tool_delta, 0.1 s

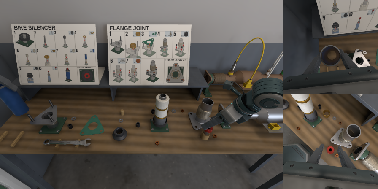R 298 484 389, -23 91 33, 82 0 57, 58. L -623 384 506, -2 91 41, 100 0 5, 69. Base. Head 0 40. Camera 591, 0 64 77, 100 0 0

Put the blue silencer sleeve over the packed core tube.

R500500500 L515549452497500507490 B500500500
